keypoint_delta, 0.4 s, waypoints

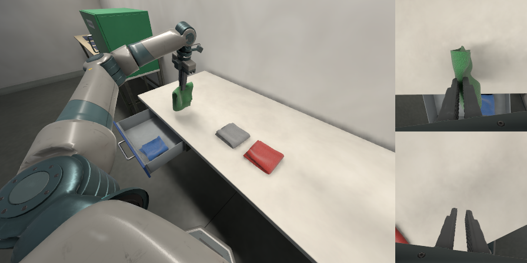R 591 367 106, 0 100 0, 6 0 -100, 18. L -88 365 702, -15 98 16, 66 22 -72, 9. Base. Head 32 46. Camera 1369, 0 72 69, 100 0 0

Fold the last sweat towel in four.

R500500500500500500500500500 L481520505473492530481487522 B500500500
